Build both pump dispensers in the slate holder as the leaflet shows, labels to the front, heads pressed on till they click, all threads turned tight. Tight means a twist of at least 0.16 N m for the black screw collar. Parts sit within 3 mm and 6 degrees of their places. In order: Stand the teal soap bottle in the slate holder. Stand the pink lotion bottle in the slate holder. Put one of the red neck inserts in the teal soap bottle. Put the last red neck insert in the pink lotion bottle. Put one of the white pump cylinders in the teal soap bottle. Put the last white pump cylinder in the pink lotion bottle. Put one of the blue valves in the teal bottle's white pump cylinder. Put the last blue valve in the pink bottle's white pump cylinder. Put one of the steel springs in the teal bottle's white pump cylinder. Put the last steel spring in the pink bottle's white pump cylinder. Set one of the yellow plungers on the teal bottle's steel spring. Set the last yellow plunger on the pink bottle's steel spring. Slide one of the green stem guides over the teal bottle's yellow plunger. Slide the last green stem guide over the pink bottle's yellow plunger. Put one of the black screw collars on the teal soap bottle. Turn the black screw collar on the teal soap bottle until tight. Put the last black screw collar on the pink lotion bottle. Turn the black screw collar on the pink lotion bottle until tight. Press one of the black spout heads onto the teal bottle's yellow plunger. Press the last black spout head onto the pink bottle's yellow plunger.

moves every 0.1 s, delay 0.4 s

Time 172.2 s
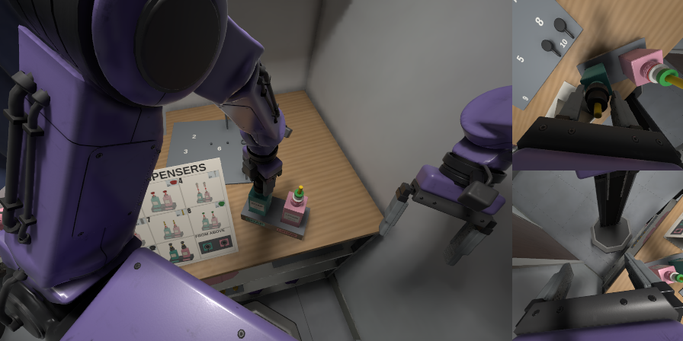C554 R569600281478588458412500547094e566507235 L505635334500600500560500420039e483514288 E528554

L500501500500522500490
L500501500500540500500e484498513
L500501500500556500500
L500501500500567500500
L500501500500572500500
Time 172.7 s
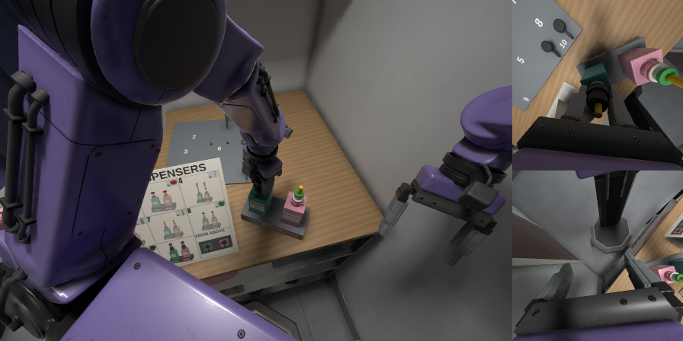C554 R569600281478588458412500547094e566507235 L505635334500600500553500415039e482514289 E528554

L500501500500574500500e471500524
L500501500500574499500
L500501500500574499500
L500501500500573499500
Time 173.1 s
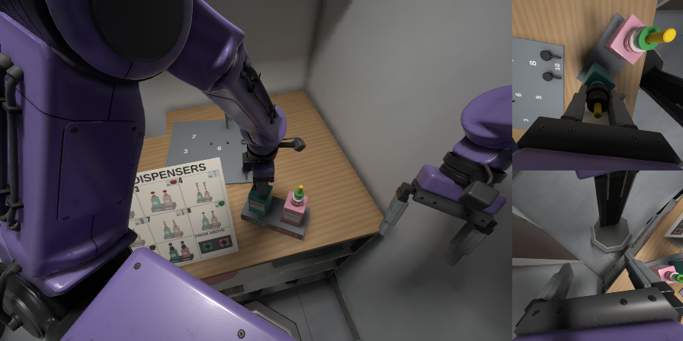C554 R569600281478588458412500547094e566507235 L505635334500600500495500400039e477513293 E528554

L500501500500573499500e469509524
L501501500500573499500
L501501500500573499500e466515526
L501501500500573499500
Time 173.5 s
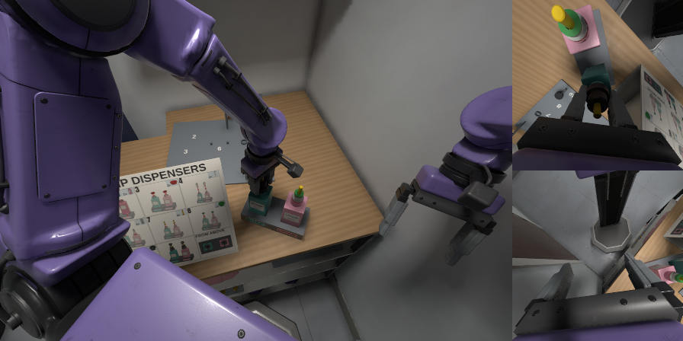C554 R569600281478588458412500547094e566507235 L505636334500600500414500450039e465514303 E528554

L501501500500573499500e466521525
L501501500500573499500
L501501500500573499500e467526523
L501501500500573499500
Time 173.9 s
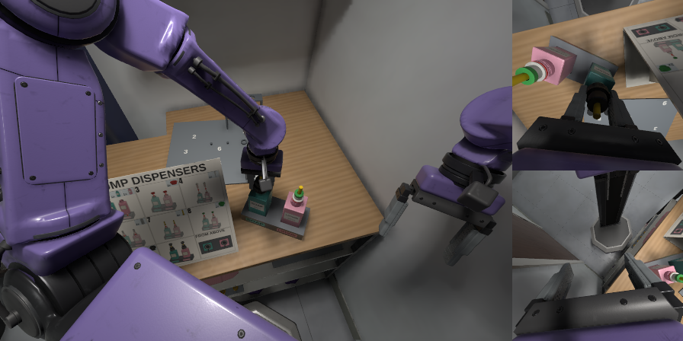C554 R569600281478588458412500547094e566507235 L505636334500600500406500534039e454519311 E528554

L501501500499574500500
L500501500499574500500e475529517
L500501499500574500500
L500501499500573499500
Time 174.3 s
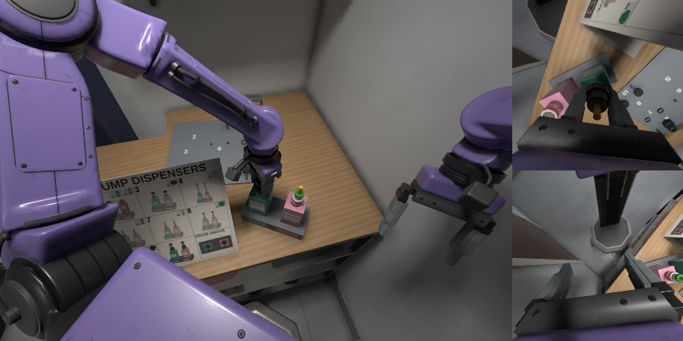C554 R569600281478588458412500547094e566507235 L505636334500600501465499594039e443526319 E528554

L500501499500573500500e482527512
L500501500500573500500
L500501500500574500500
L500501500500574500500e487523508
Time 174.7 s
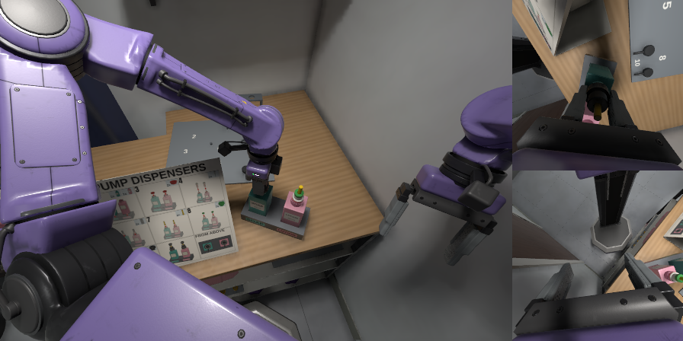C554 R569600281478588458412500547094e566507235 L505636334500600500540500592039e437533323 E528554

L500501499500574500500
L500501499500573500500
L500501500500573500500e491521505
L500501500500573500500
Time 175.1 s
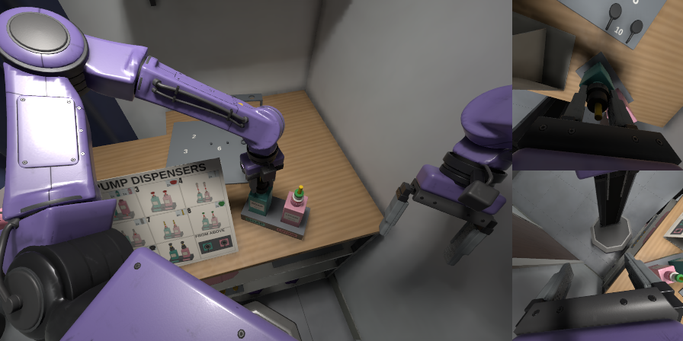C554 R569600281478588458412500547094e566507235 L505636334500600500598500517039e430544327 E528554

L500501500500574500500
L500501500500574500500e493517503
L500501499500570500500
L500501500500563500500
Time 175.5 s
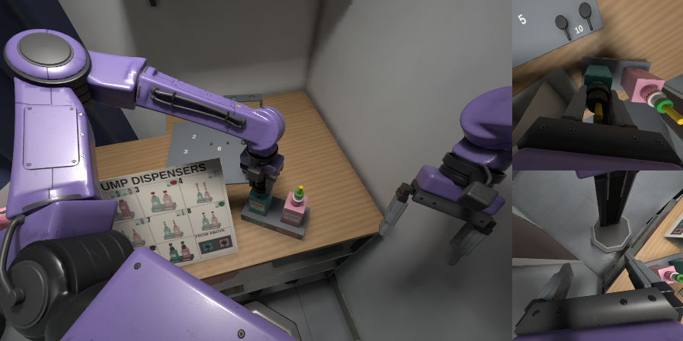C554 R569600281478588458412500547094e566507235 L505636334500600501577500436039e427551329 E528554

L500501500500547500500
L500501500500527500500
L500501500500511500500
hold
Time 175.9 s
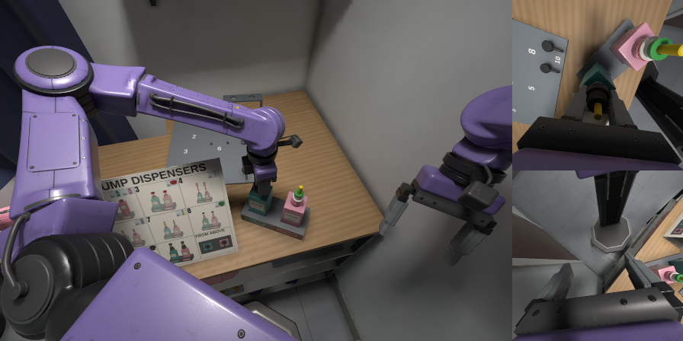C554 R569600281478588458412500547094e566507235 L505636334500600500504500400039e425556330 E528554

hold
hold
L500501500500500500510
Le500505501
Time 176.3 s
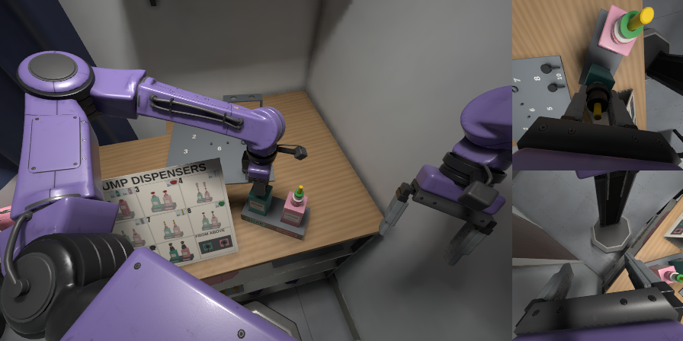C554 R569600281478588458412500547094e566507235 L505636334500600500480500402039e425557330 E528554

hold
hold
L500499500500492500500
L500499499500478500500
L500498499500460500500
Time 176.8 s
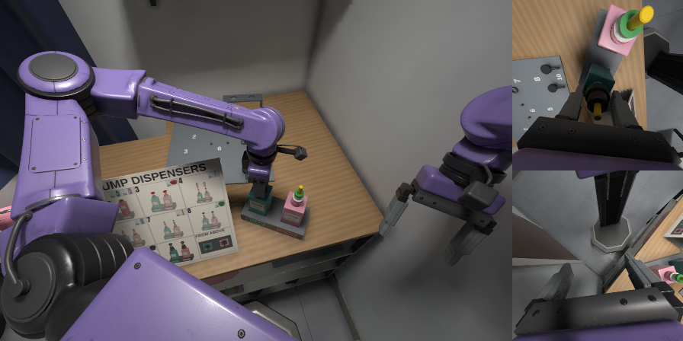C554 R569600281478588458412500547094e566507235 L505637334500600500480500402049e425558330 E528554

L501499500500444500500
L500499500500433500500e505485497
L500500500500428500500
L500500500500427500500e506485497
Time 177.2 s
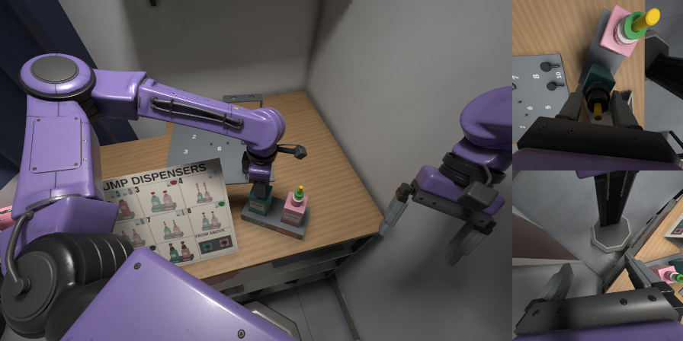C554 R569600281478588458412500547094e566507235 L505637334500600500489500401049e425557330 E528554

L500500500500427500500
L500499500500427500500
L500500500500427500500e509481495
L500499500500427501500
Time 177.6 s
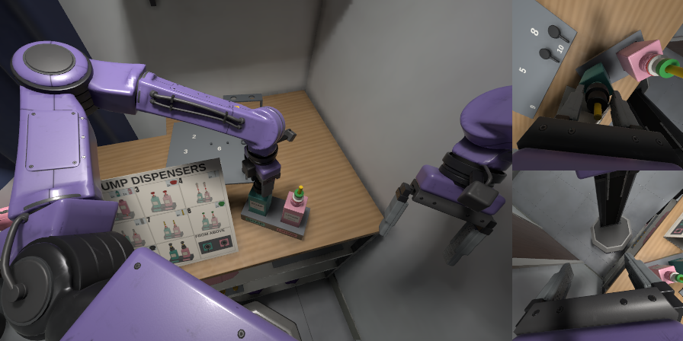C554 R569600281478588458412500547094e566507235 L505636334500600500557500418049e426552329 E528554

L500500500500427501500e512482495
L500500500500427500500
L500500499500427500500
L500500499500427500500
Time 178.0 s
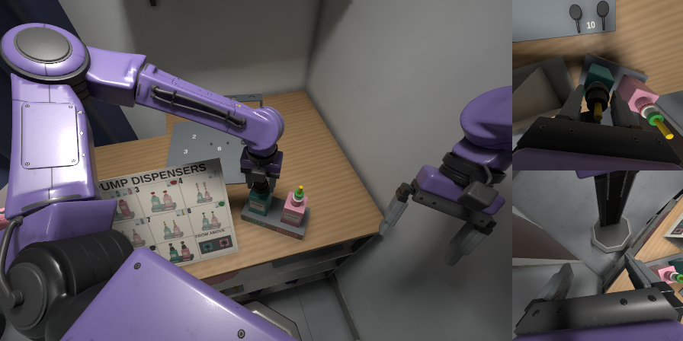C554 R569600281478588458412500547094e566507235 L505636334501600500600499501049e430544327 E528554

L500499500500427500500e518475488
L500499500500427500500
L500499500500427500500
L500500500500427500500e524475484
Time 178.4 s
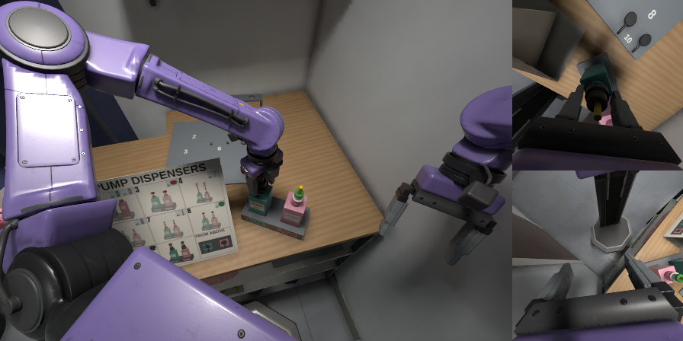C554 R569600281478588458412500547094e566507235 L505636334500600500564500577049e435536324 E528554

L500500500500427500500
L500500500499427500500
L500499500500427500500e529478480
L500500500500427500500
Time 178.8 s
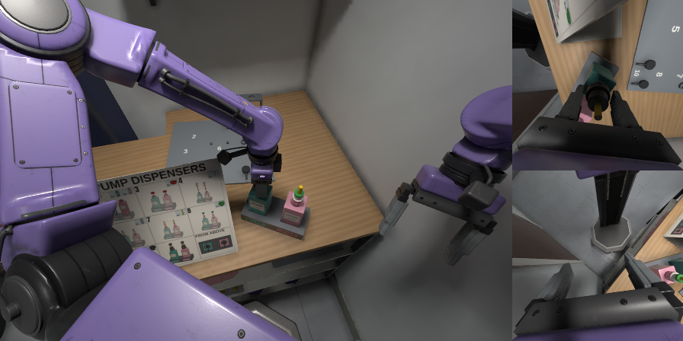C554 R569600281478588458412500547094e566507235 L505636334500600500493500600049e440529321 E528554

L500500500500427500500
L500500500500427500500
L500499500500427500500e530487476
L500499500500427500500
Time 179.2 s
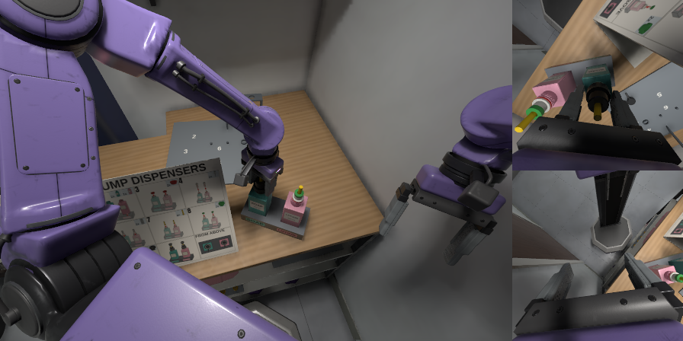C554 R569600281478588458412500547094e566507235 L505636334500600500413500550049e452520313 E528554

L500500500500427500500
L500500500500431500500
L500500501500438500500e523496482
L500500501500454500500
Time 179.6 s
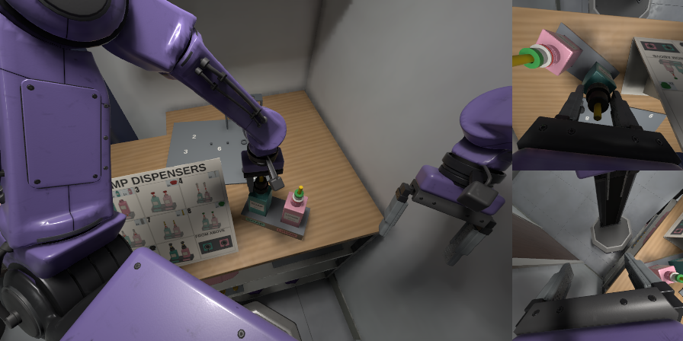C554 R569600281478588458412500547094e566507235 L505636334500600500403500476049e461516306 E528554

L500500500500474500500
hold
L500500500500498500500
hold
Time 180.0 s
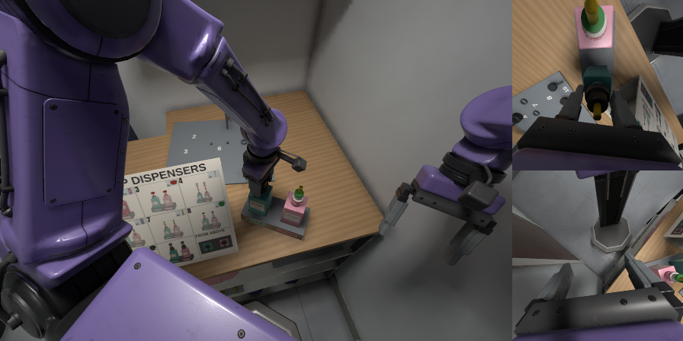C554 R569600281478588458412500547094e566507235 L505636334500600500452500412049e471513299 E528554

L500500500
L500500500500500500484
hold
hold
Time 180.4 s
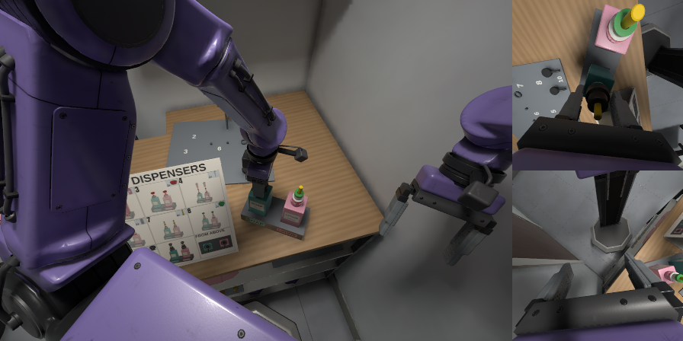C554 R569600281478588458412500547094e566507235 L505636334500600500474500403049e473513297 E528554

hold
L500500499500508500492
L500501499500522500500
L500501499500540500500
